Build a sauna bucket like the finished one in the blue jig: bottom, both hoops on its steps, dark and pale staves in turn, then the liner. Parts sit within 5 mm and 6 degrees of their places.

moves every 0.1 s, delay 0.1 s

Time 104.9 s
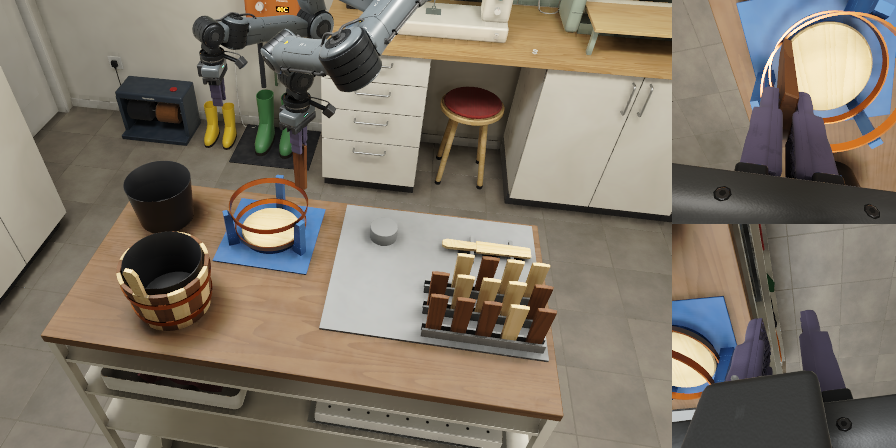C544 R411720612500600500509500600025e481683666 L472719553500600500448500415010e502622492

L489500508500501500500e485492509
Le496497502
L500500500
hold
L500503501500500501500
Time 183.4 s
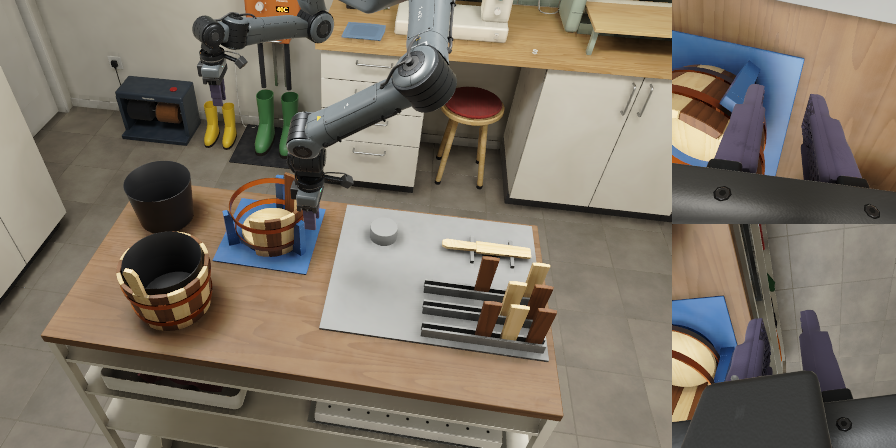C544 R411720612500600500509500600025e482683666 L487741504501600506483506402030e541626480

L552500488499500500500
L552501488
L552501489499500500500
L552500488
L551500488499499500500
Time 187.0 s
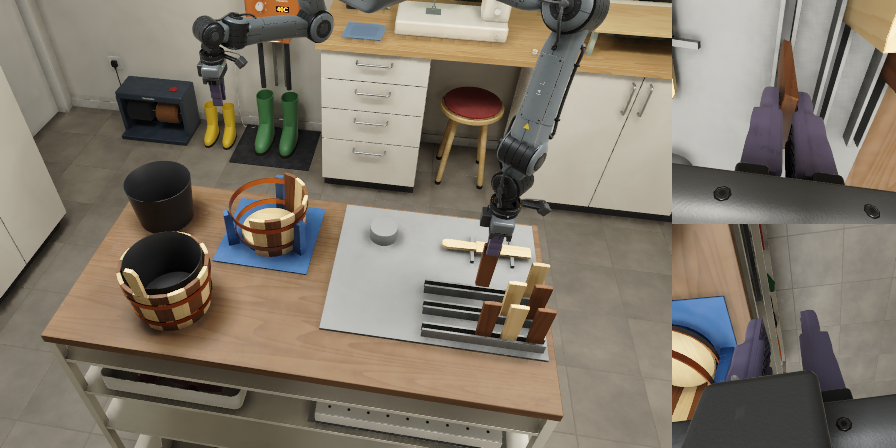C544 R411720612500600500509500600025e482683666 L593739481500600500479500402010e606600501

L478479506500519500500
L474484507500519500500
L472487507500519500500
L472490507500519500500
L471492508500519500500
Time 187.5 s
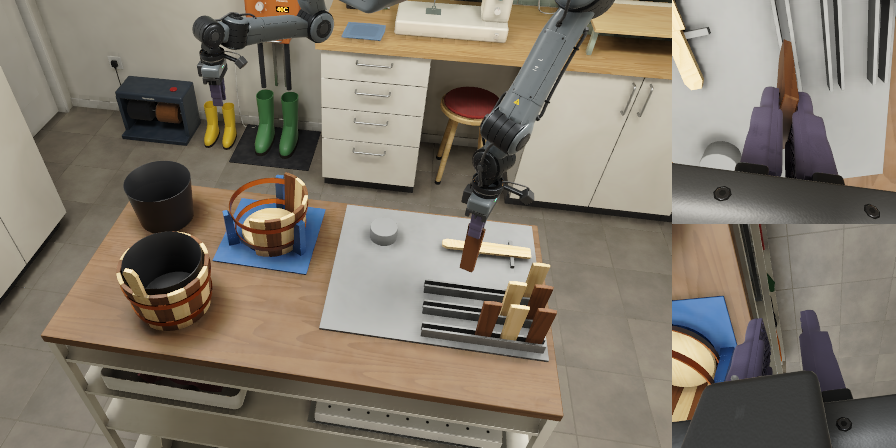C544 R411720612500600500509500600025e482683666 L580729484501600499446500416010e610593505

L470493508501519500500
L470494508501519500500
L470495508500519501500
L470495508500519501500
L470494508500519500500
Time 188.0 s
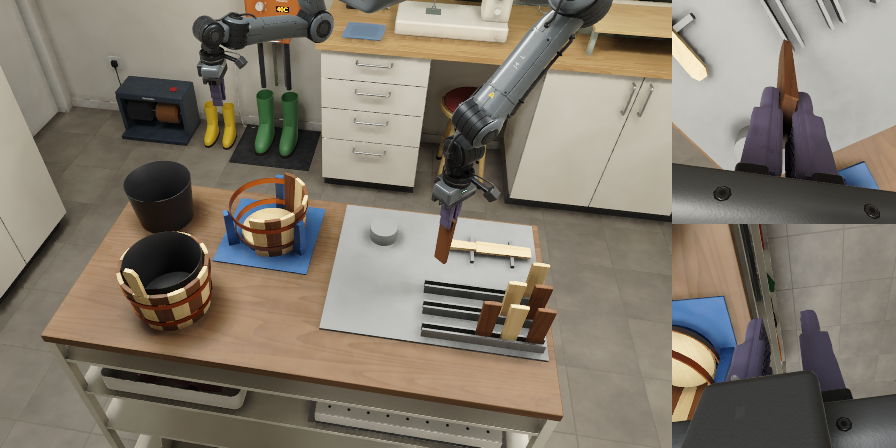C544 R411720612500600500509500600025e482683666 L564725488500600500419500441010e608595502

L470494508500519500500
L471495508500519500500
L471495507500518500500
L470494508500519500500
L470494508500519500500
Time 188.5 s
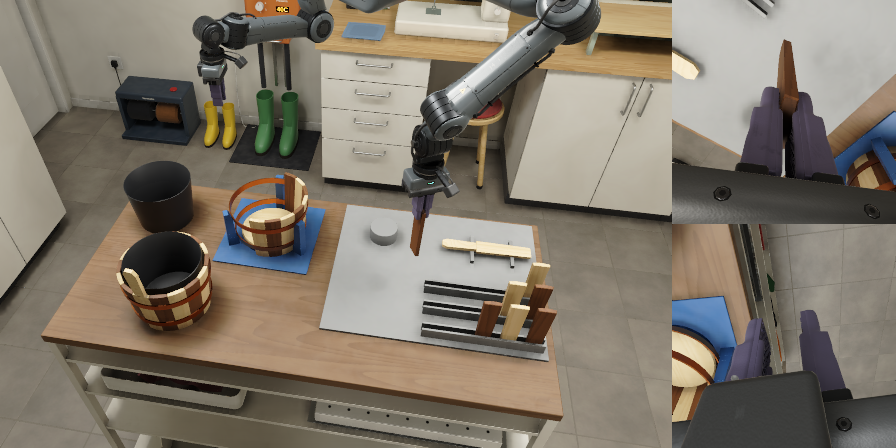C544 R411720612500600500509500600025e482683666 L547722492500600500404500473010e603601497

L470495508500519500500
L470495508500519500500
L470494508500519500500
L471494508500519500500
L470494508500518500500
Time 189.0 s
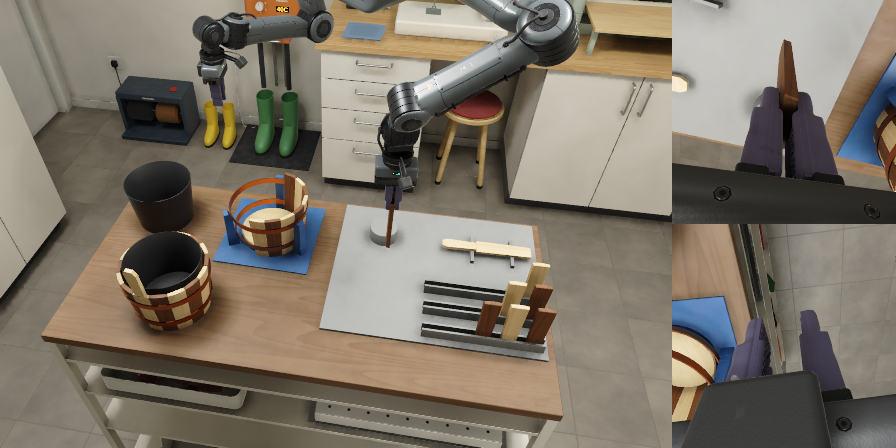C544 R411720612500600500509500600025e481683666 L531719497500600500401500510010e594608491

L477496506500514500500
L489498503500507500500
hold
hold
hold
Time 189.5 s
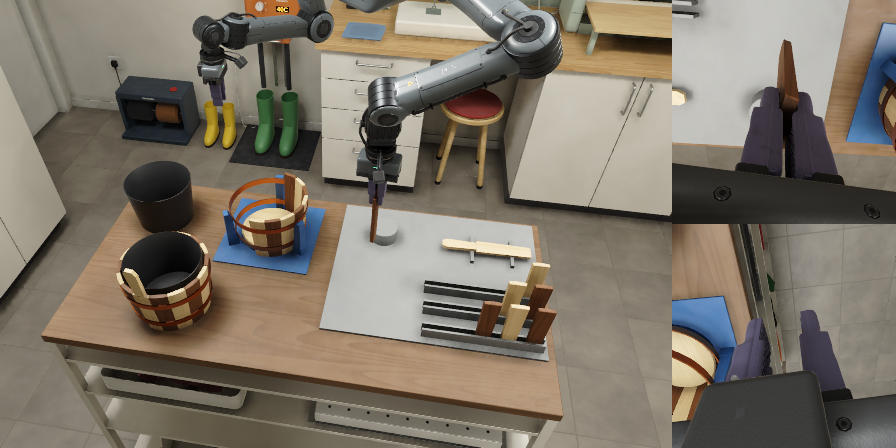C544 R411720612500600500509500600025e482683666 L523718499500600500404500527010e587612487

L488498503500508500500
L475496506500516500500
L468494508500519500500
L470494508500519499500e468509489
L470494508500519499500
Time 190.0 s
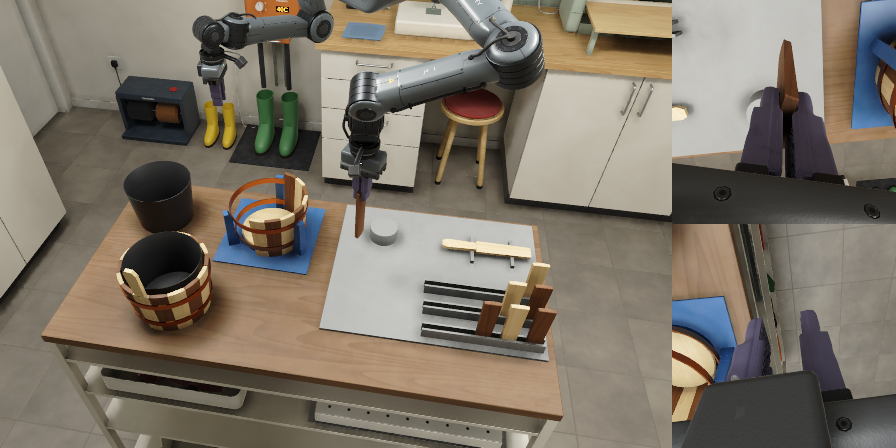C544 R411720612500600500509500600025e481683666 L512716501500600500412500548010e579616484

L470495508500519500500
L471496508500519500500
L471495508500519500500
L469495508500519500500e466499494
L469497508500519500500e462492494
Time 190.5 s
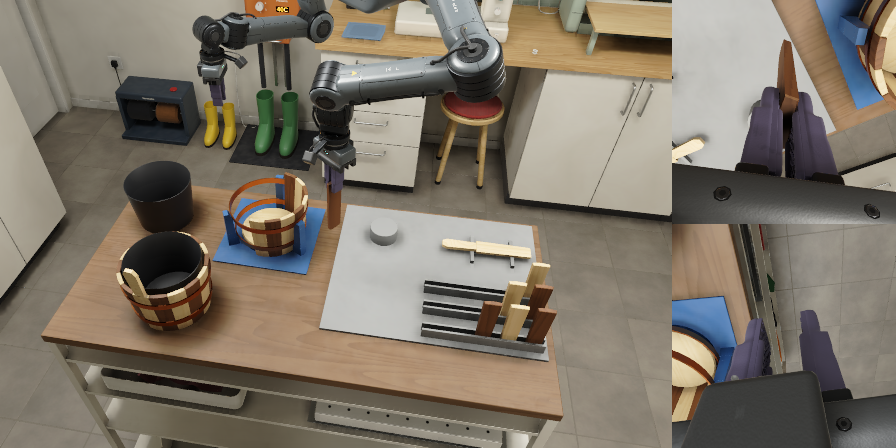C544 R411720612500600500509500600025e481683666 L496713506500600500436500577010e562620480

L469497507500519500500e462492496
L470497508500519500500e463492498
L471498509500519500500e462490500
L470498508500519500500e465493502
L470499508500519500500e468498504
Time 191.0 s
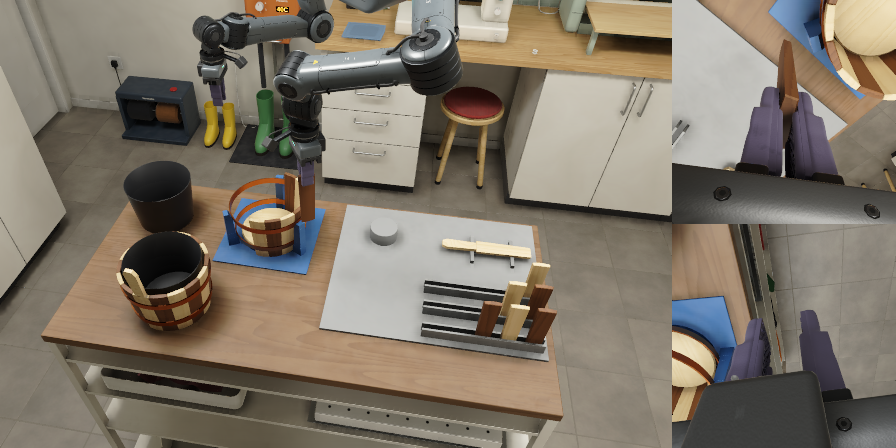C544 R411720612500600500509500600025e481683666 L479712510500600500468500595010e540616478

L470500508500519500500e469498505
L470500508500519500500e467492506
L469499508500519501500e466490508
L469499508500519500500e469493509
L470500508500519500500e472497510
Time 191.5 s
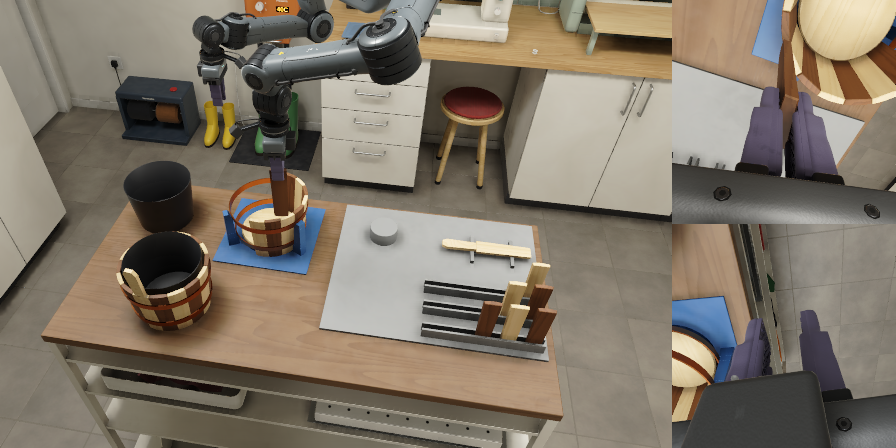C544 R411720612500600500509500600025e481683666 L462711514500600500504500600010e522613481

L470500508500519500500e471498512
L470500508500519500500
L469499508500518501500
L471500508500518500500
L474500507500517500500
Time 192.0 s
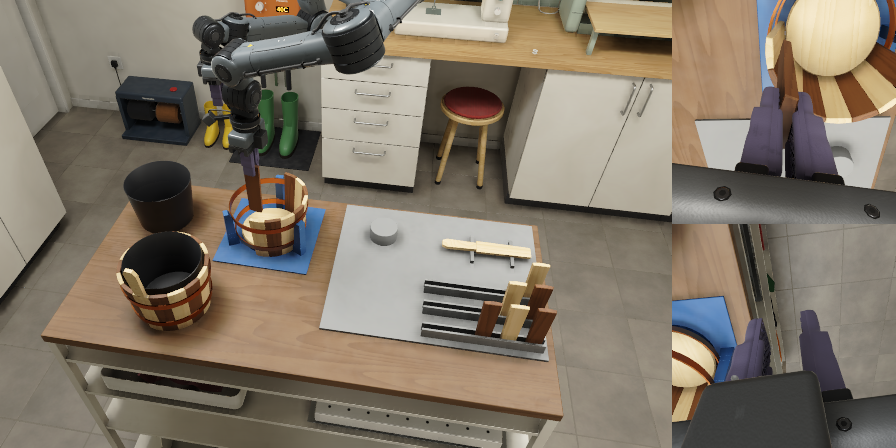C544 R411720612500600500509500600025e481683666 L445711518500600500539500592010e506611487

L478500506500514500500
L488499503500507500500
L496499501500502501500
hold
L500500500500500500500
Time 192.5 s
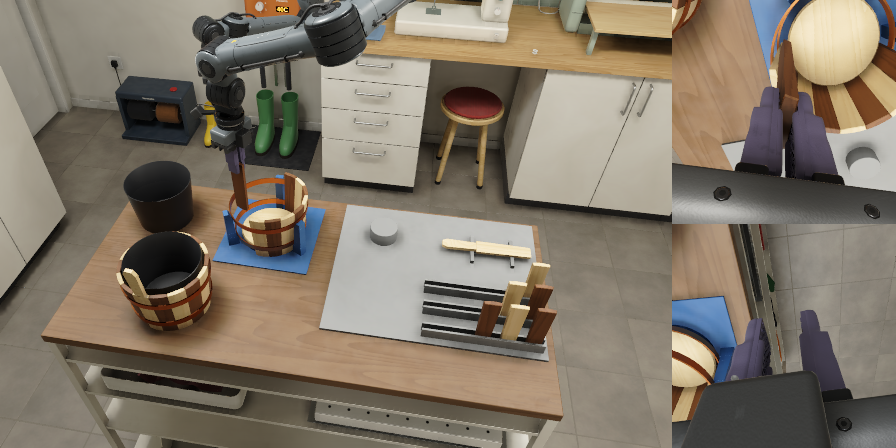C544 R411720612500600500509500600025e481683666 L438711520500600500554500584010e498611493

hold
L500503499501500499500
L497516495504500497500
L494531492508500495500
L497540494
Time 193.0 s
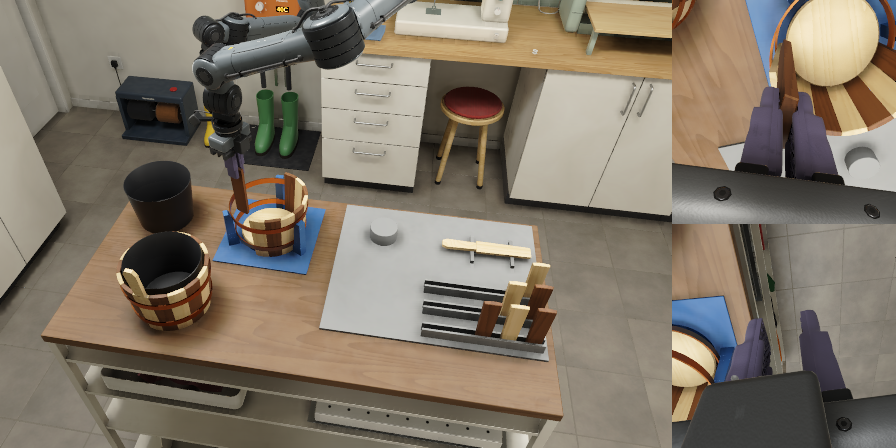C544 R411720612500600500509500600025e482683666 L437716519503600504554495584010e497612494

L502542498502500499500
L504543500
L503540500
L502533499
L502526499
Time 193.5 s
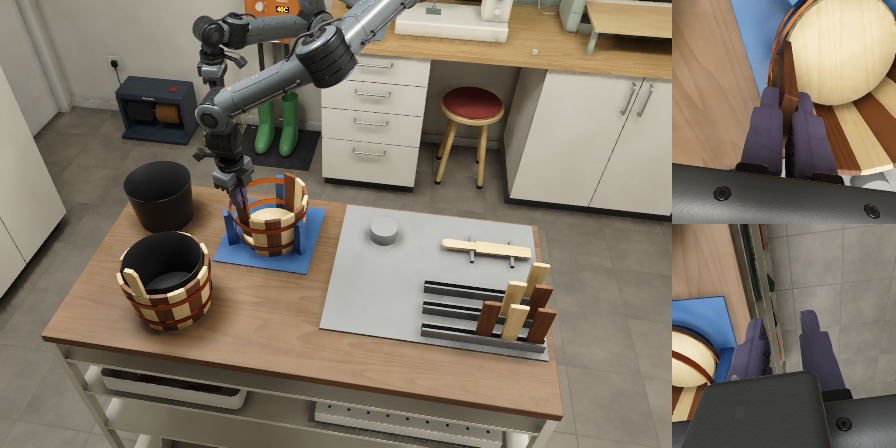C544 R411720612500600500509500600025e481683666 L437739517505599508554490584010e493626500

L501520498
L500516498
L500515499
L501516501
L501514501
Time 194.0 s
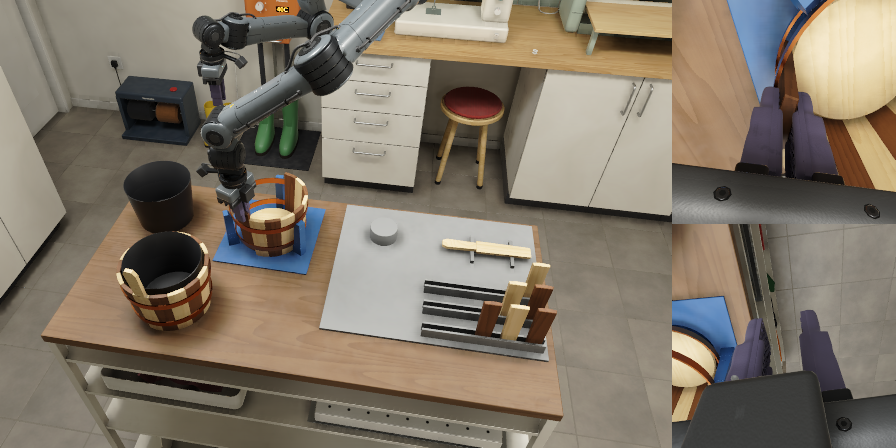C544 R411720612500600500509500600025e481683666 L438749517505600508554490584010e492633505

L500511501
L500506500
hold
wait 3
L500501500500500500520
hold
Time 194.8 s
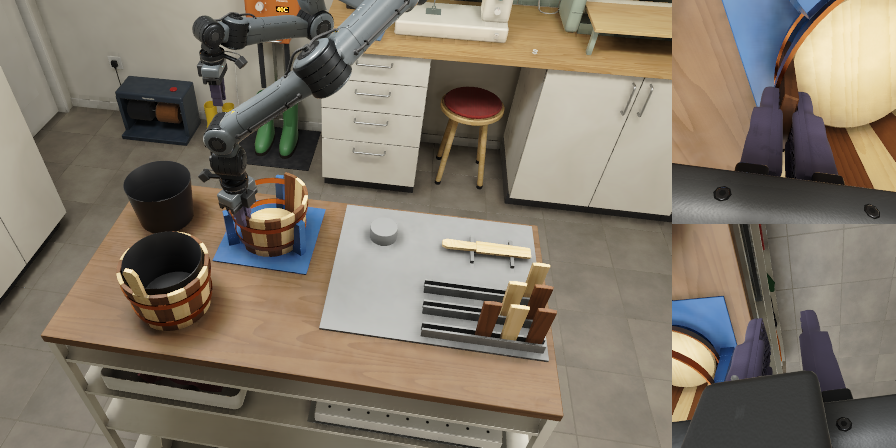C544 R411720612500600500509500600025e482683666 L438753517505600508554490584010e491636508

hold
hold
hold
hold
hold
hold
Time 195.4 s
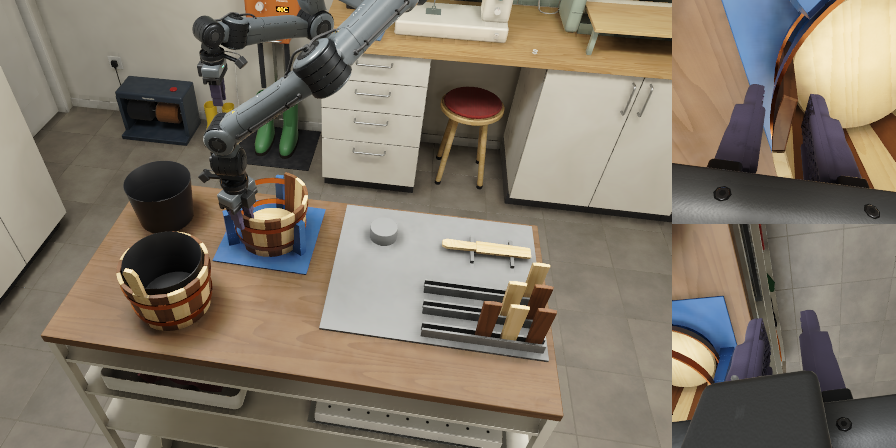C544 R411720612500600500509500600025e482683666 L438754517505600508554490584030e491636508

L500494500
L499484499
L506476494500499500500
L519472489499498500500
L534478486499497500500
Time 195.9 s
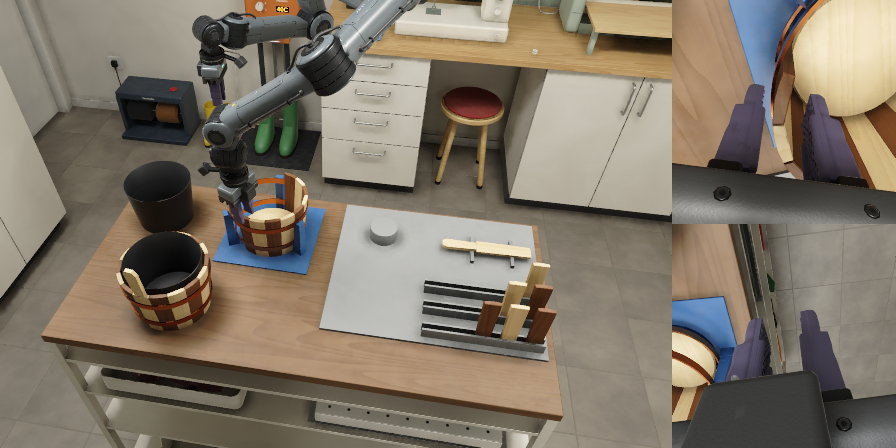C544 R411720612500600500509500600025e482683666 L440746516505600508553491584030e493632503

L544489484500497500500
L550497483500497500500
L551500483500496500500
L551500483500496500500
L552500483499497500500
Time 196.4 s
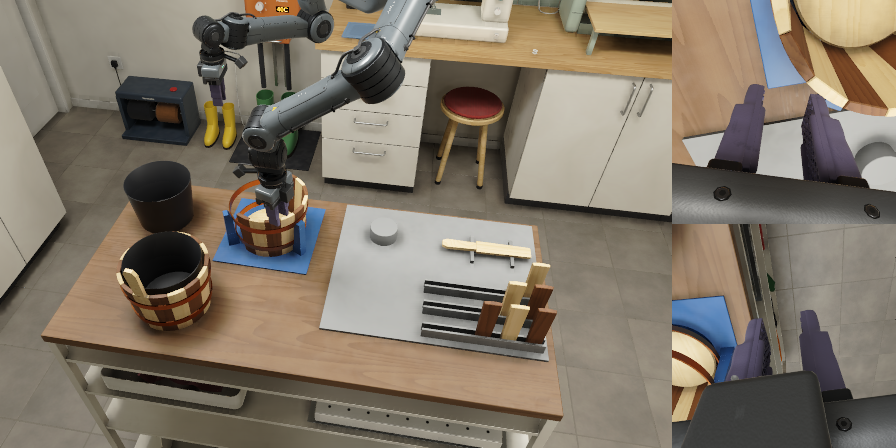C544 R411720612500600500509500600025e482683666 L465741507504600507548492588030e515626486

L551500483499497501500e545490485
L551500483500496501500
L551500482500496500500
L552501482499497500500
L550501483499497500500
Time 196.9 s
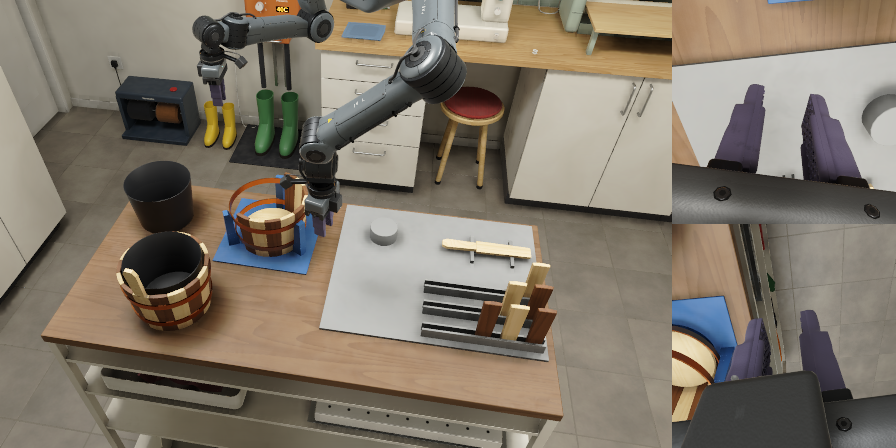C544 R411720612500600500509500600025e482683666 L494741498502600506542494591030e542621479

L551500483499497500500
L551500483500496500500
L551500482500496500500
L551500483499497500500
L551501483499497500500
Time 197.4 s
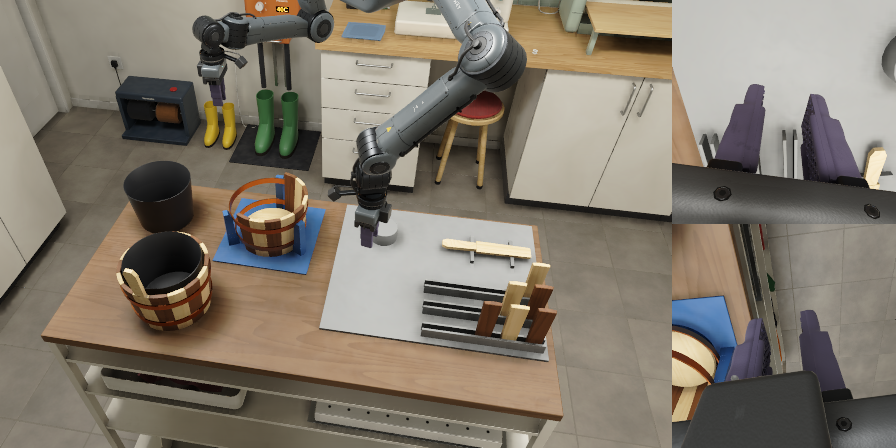C544 R411720612500600500509500600025e482683666 L522741488502600505536495593030e568616480

L551501482499496500500
L551500482499496500500
L552500482499497501500
L552500483499497501500
L551500483499496500500
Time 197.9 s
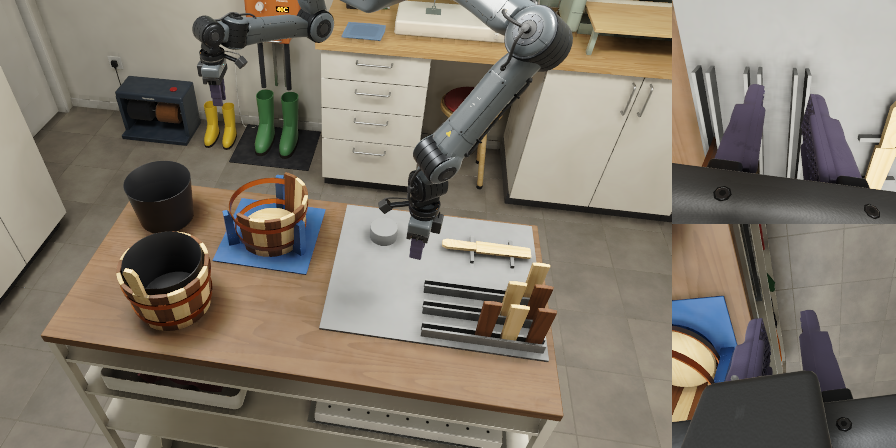C544 R411720612500600500509500600025e482683666 L551741479501600503530497595030e589610488

L550500482499496500500
L551500482499497500500
L552500482499497500500
L551500482499496500500
L551500483499496500500
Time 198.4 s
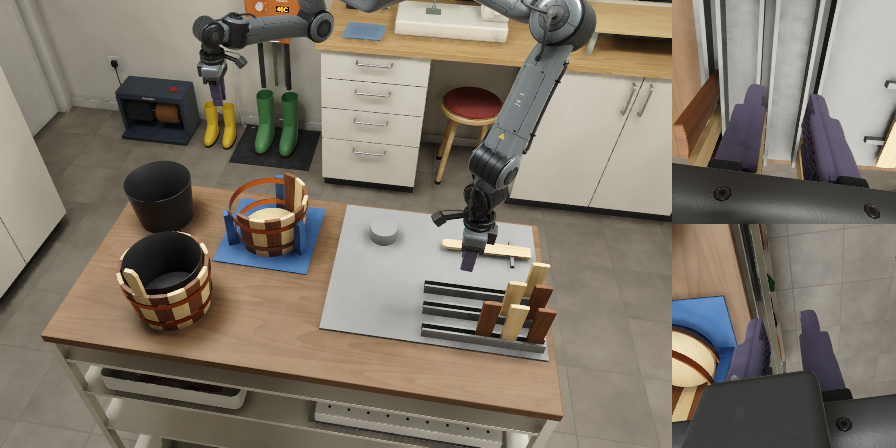C544 R411720612500600500509500600025e482683666 L580741470500600501523498597030e601605496

L551501483499497500500
L551504483499497500500
L541512485499497500500
L524521491
L510525497500499500500
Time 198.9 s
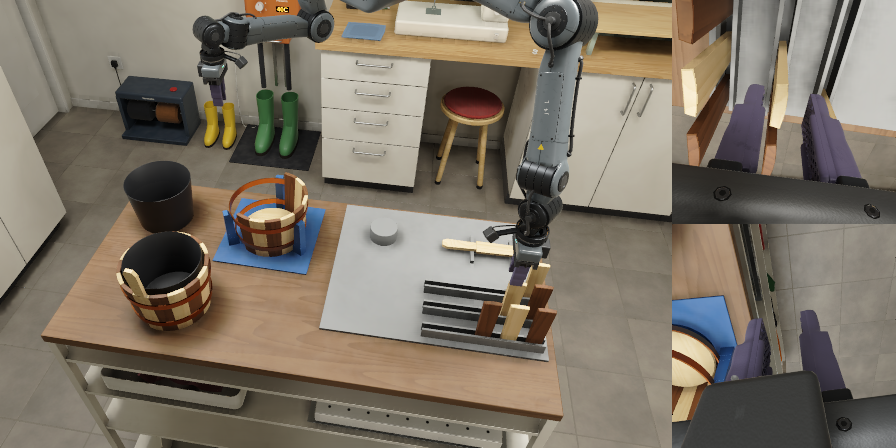C544 R412720612500600500509500600025e482683666 L605745461500600500517500599030e601606496

L503522499e487520494
L501515500
hold
L498501499
hold
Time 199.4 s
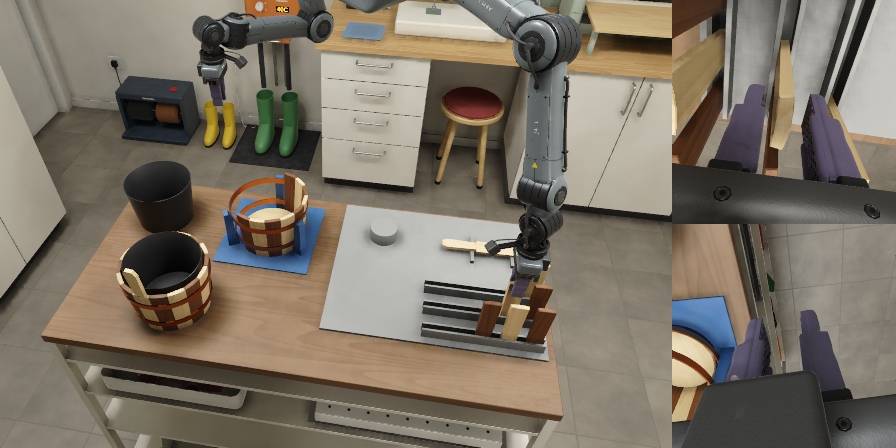C544 R411720612500600500509500600025e482683666 L606753461500600500517500599030e595614493

L500500500
L501500500500500500479
hold
L500500500
hold
hold
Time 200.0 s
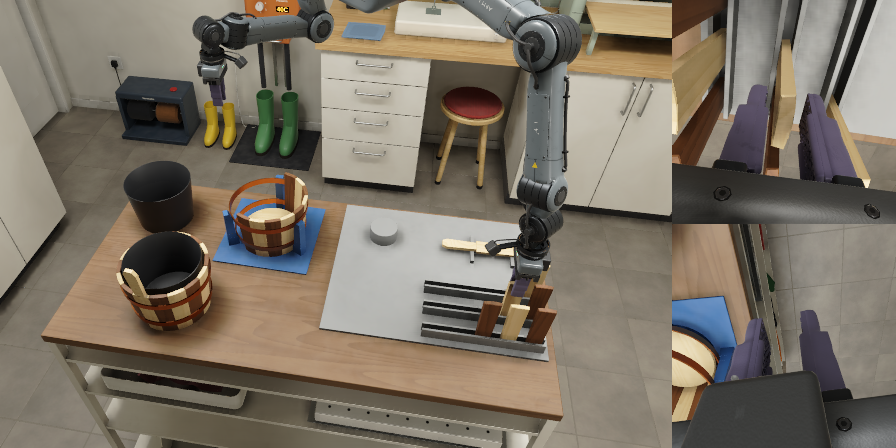C544 R411720612500600500509500600025e482683666 L606753461500600500517500599019e595614493

hold
L500495500
L500485499500500500497
L499472499500499500500
L496460501500497500500
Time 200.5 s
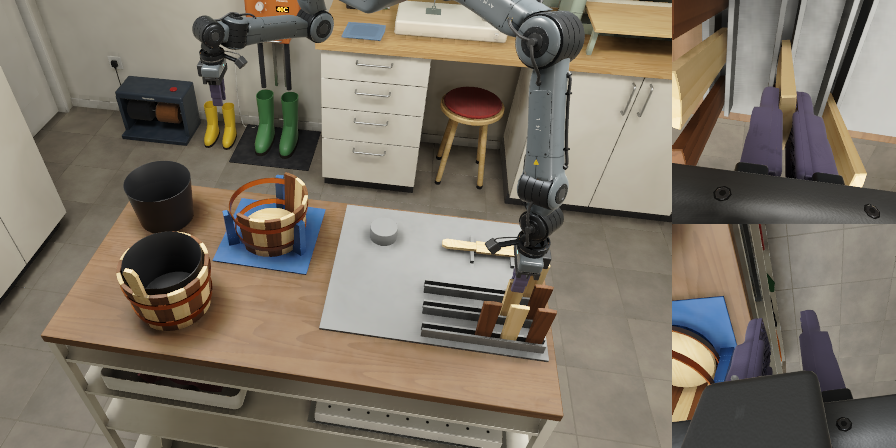C544 R411720612500600500509500600025e482683666 L606750461500600500517500599010e597612494

L487457505500492500500
L473464511500487500500
L460474516500483500500
L454482518500481500500
L453487518501482500500
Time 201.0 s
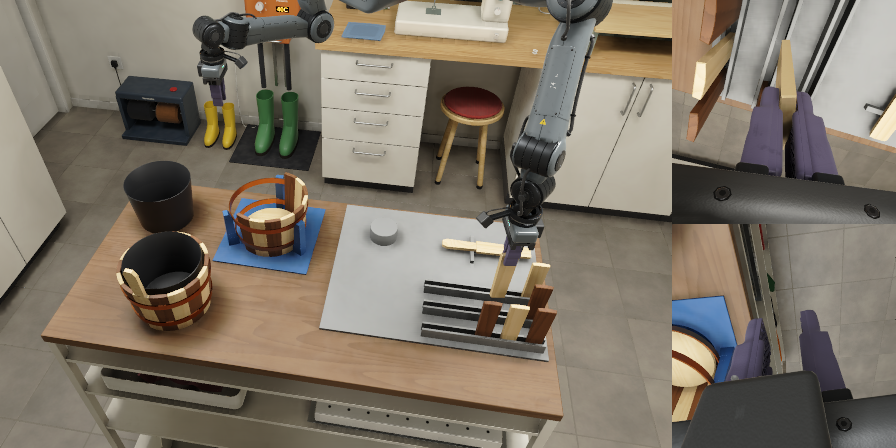C544 R411720612500600500509500600025e482683666 L595731465500600499498501600010e609597503

L452490518501482501500
L452492519500482501500
L452493519500482500500
L452493519500481500500
L452492519500481500500
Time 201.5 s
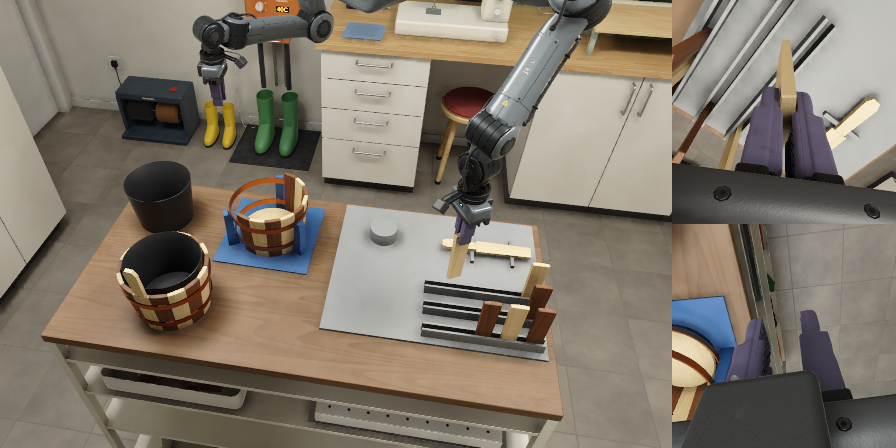C544 R411720612500600500509500600025e482683666 L569725475500600500464500593010e608597502

L452492519501482500500
L452492518501482500500
L452492519500481500500
L452493519500481500500
L452493519500482500500
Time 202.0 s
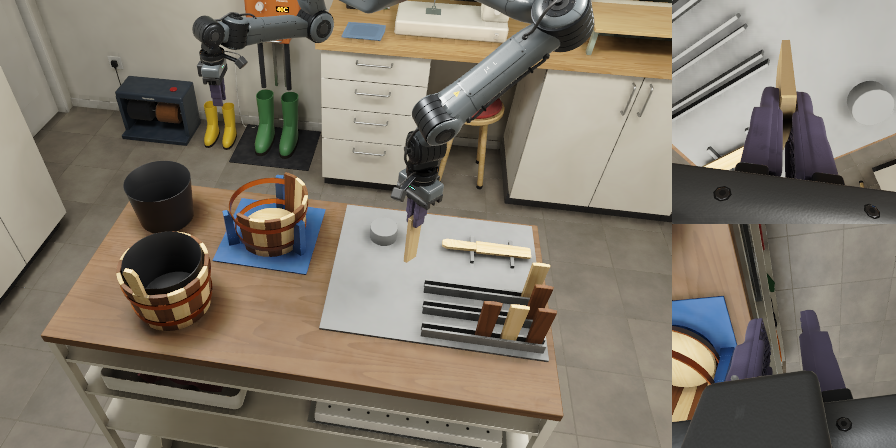C544 R411720612500600500509500600025e481683666 L542720485500600500434500575010e599604494

L452492519500482501500e467513481
L453492519500482500500e462513481
L453492518500482500500
L452493519501481500500
L452492518500481500500
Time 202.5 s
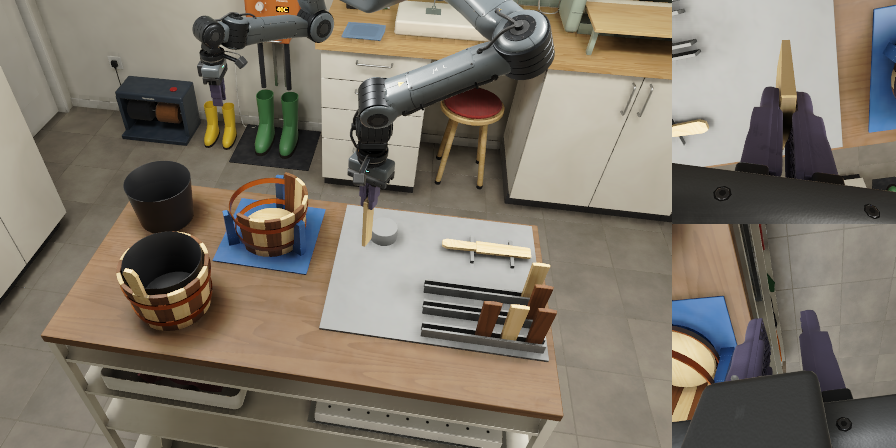C544 R411720612500600500509500600025e482683666 L516716495500600500412500548010e580612484

L452492518500481500500
L453494519500482500500
L452495519500482500500e444505495
L451496519500481500500e441493496
L452496519500481500500e441489500
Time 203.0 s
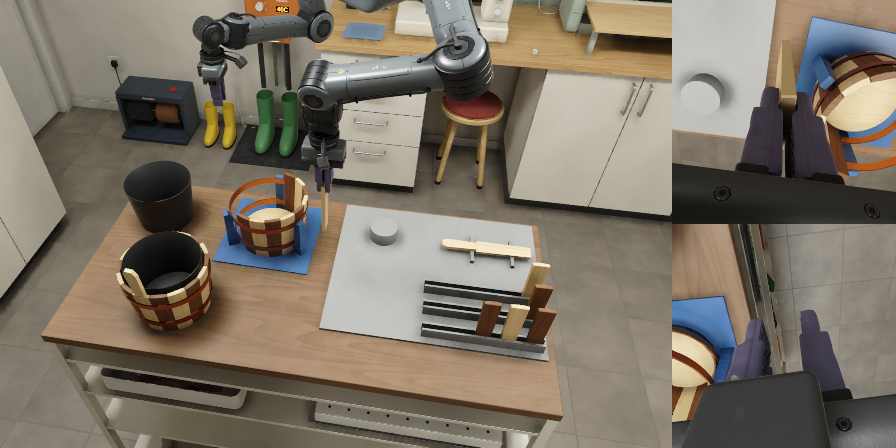C544 R411720612500600500509500600025e481683666 L489713505500600500401500515010e552619478

L453498519500482500500e443490505
L452499519500482500500e444494510
L452499519500482500500e448493513
L452499519500482500500e450495517
L452500519500481501500e455502520
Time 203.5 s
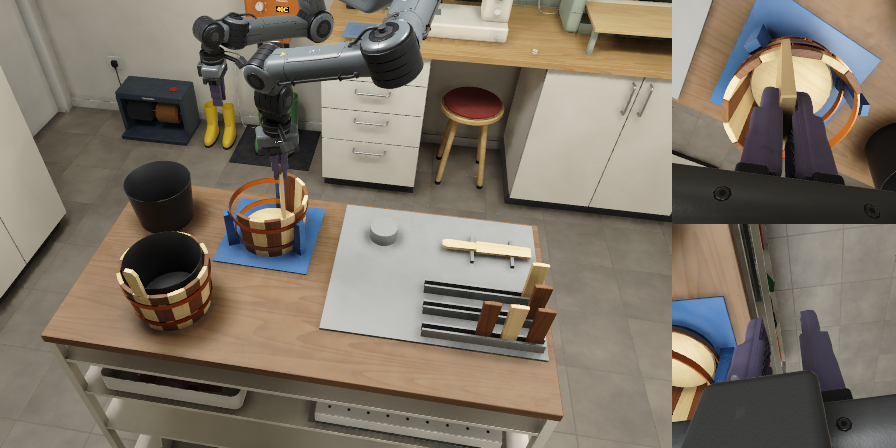C544 R411720612500600500509500600025e481683666 L462711515500600500402500480010e520614482

L452500519500481501500e458506523
L453500519500482500500e459505526
L458500516500485500500e463497525
L470500512500489500500e474493519
L482499506500493500500
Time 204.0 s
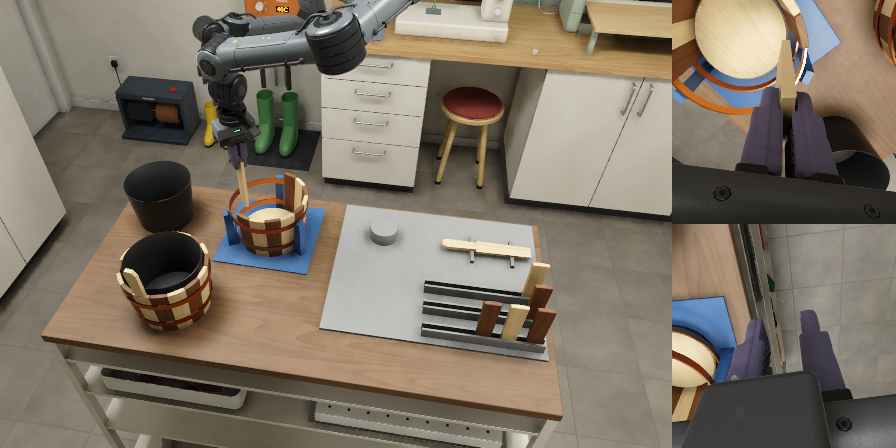C544 R411720612500600500509500600025e481683666 L436712525500600500414500449010e496615494

L493500503
L499500501
L500500500500500501500
hold
hold
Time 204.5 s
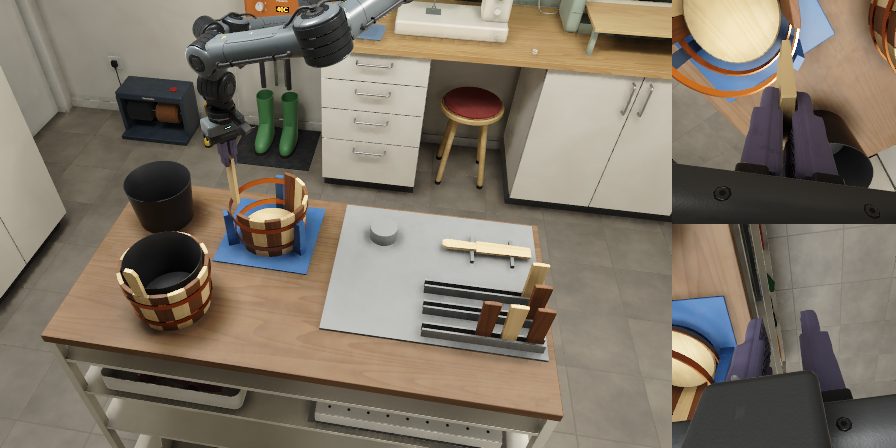C544 R411720612500600500509500600025e482683666 L432711527500600500418500443010e492614498

L495516496503500496500
L491532494505501492500
L495540496
L501542498501500498500
L504543497
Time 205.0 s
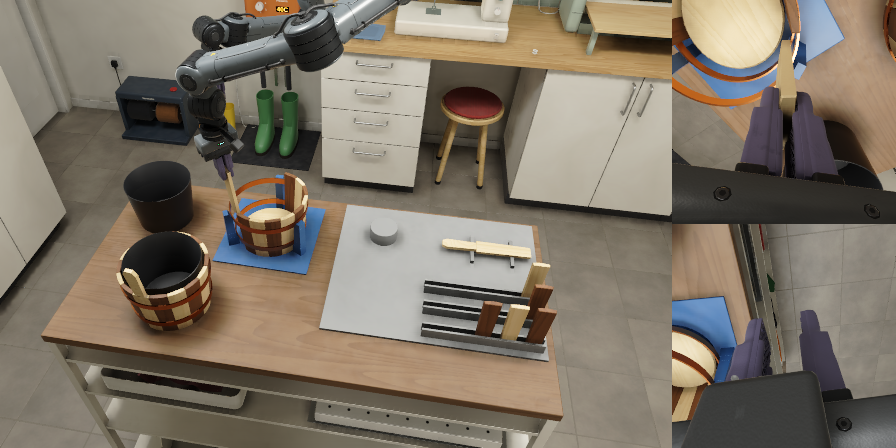C544 R411720612500600500509500600025e481683666 L429723525507600505418509444010e487620504

L502539499
L502532498
L501526498
L500520498
L500517499
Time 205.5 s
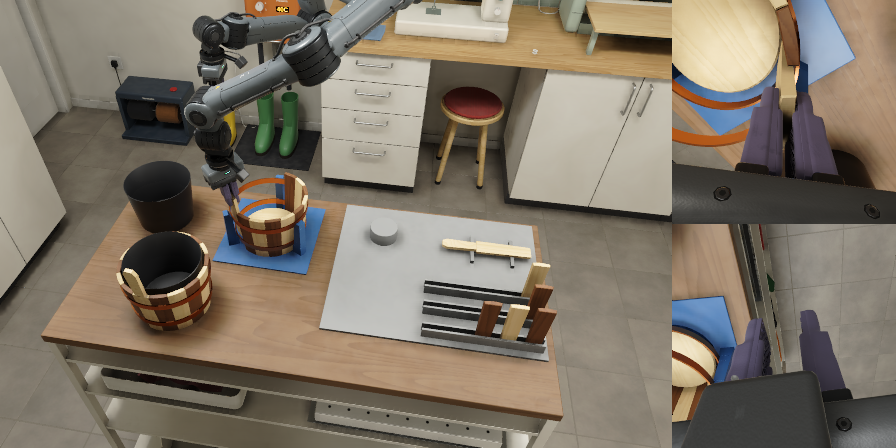C544 R411720612500600500509500600025e482683666 L431743524508600505418509444010e485632512

L500516499
L500515500
L501514500
L501512501
hold
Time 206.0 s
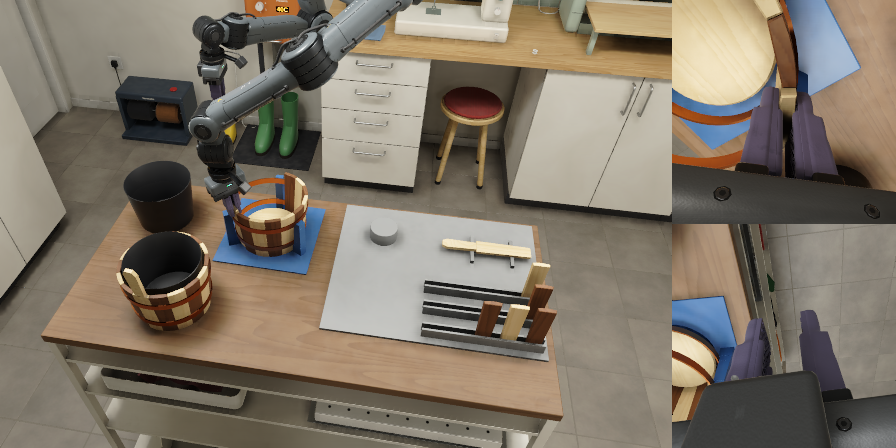C544 R411720612500600500509500600025e482683666 L431752524508600505418509444010e484638518

L500502500
hold
hold
L500500500500500500520
hold
hold
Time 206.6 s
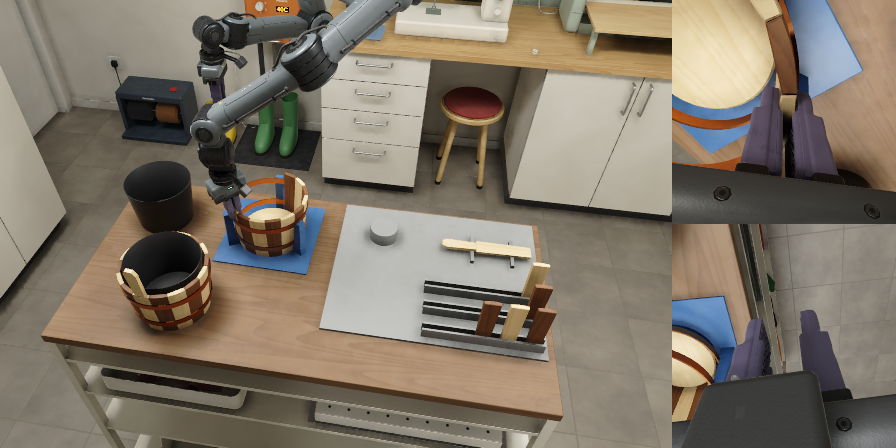C544 R411720612500600500509500600025e482683666 L431753524508600505418509444010e484639519

hold
hold
hold
L500498500
L499490499
L500480498500501500500e504484483
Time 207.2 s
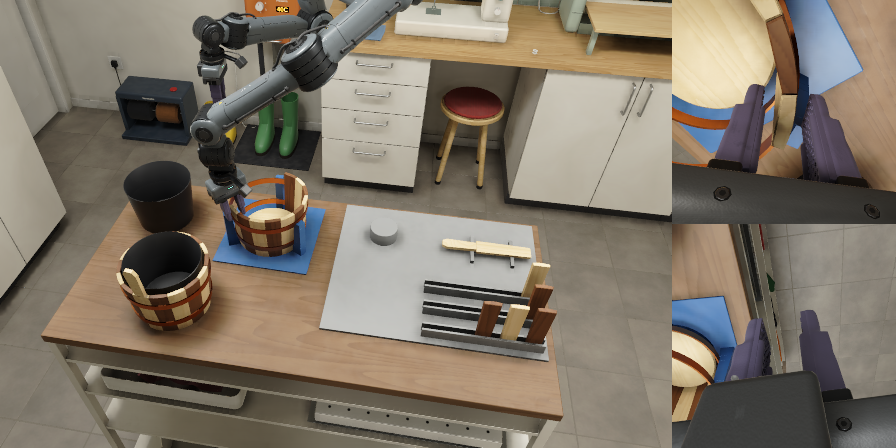C544 R411720612500600500509500600025e482683666 L431753524508600505418509444030e484639519

L511474492500506501500e510478468
L523474486500512501500
L535483480500516500500
L542494479500519500500
L546499478500519500500
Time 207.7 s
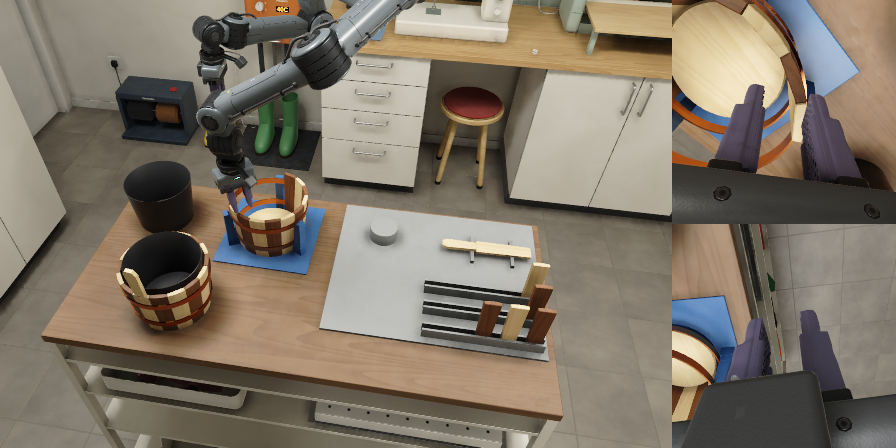C544 R411720612500600500509500600025e482683666 L440741518507600503410508457030e492628502

L545500477500519500500
L544500476500519501500
L545500477500518501500e532485477
L546500477500518500500e537488479
L544500478500519500500e541496482
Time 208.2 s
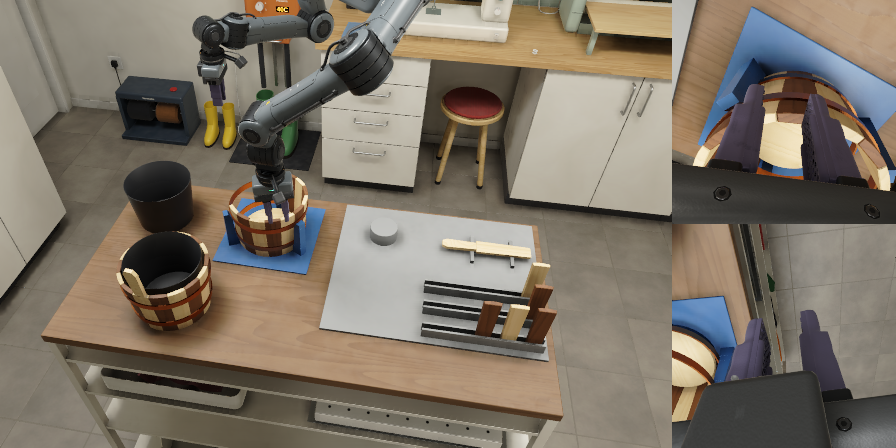C544 R411720612500600500509500600025e482683666 L465741506507600500401507492030e511621487

L545501478500519500500e543495484
L545501477500519501500e546497487
L544500477500519501500e548495489
L545500478501518500500e549498493
L544500477501518501500e549497496
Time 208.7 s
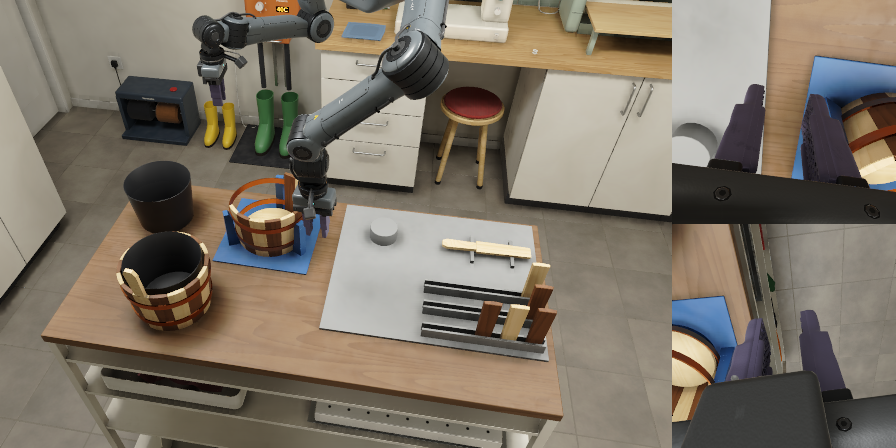C544 R411720612500600500509500600025e482683666 L490741494505600498404506529030e536618479

L545500477500519501500e550496499
L545500477500519500500e546493501
L544500478500519500500e544493504
L544500477500519501500e545493507
L546500477501519501500e542493509
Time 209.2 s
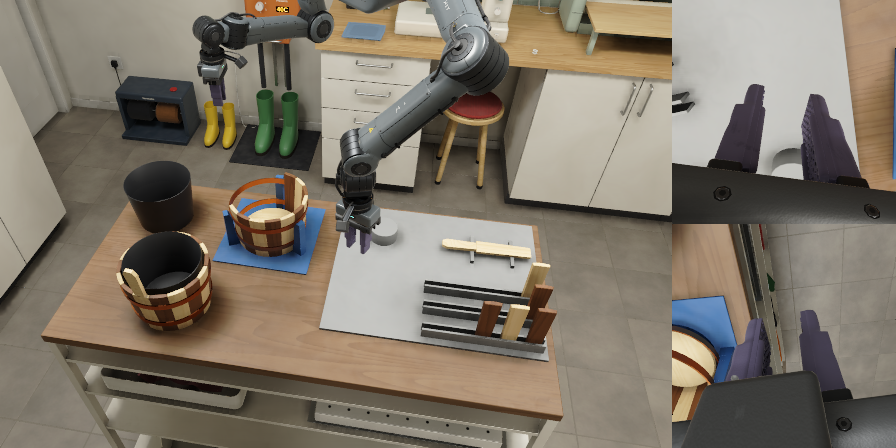C544 R411720612500600500509500600025e482683666 L515741482503600497420504560030e562616479

L545500477501519500500
L544500478500519500500
L544500478500519501500
L545500477501519501500
L545500478501519500500
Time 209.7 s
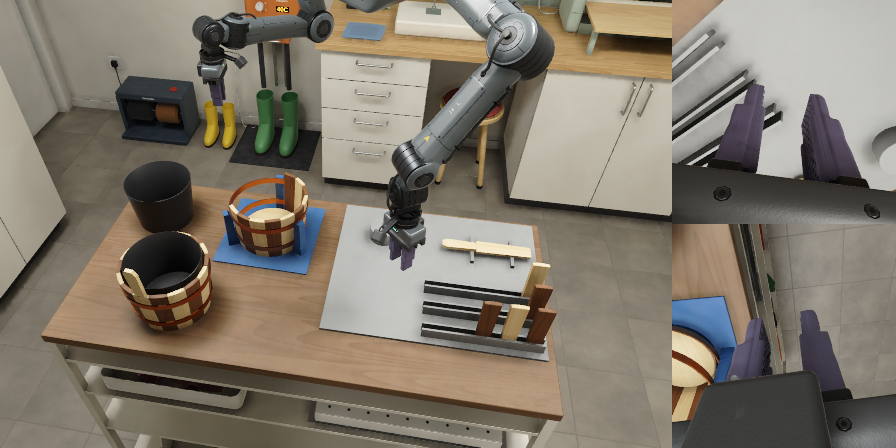C544 R411720612500600500509500600025e482683666 L540741469501600497447503584030e582611485

L545500478500519500500
L544500478500519500500
L545500478501519500500
L545500478501519500500
L545501478500519500500
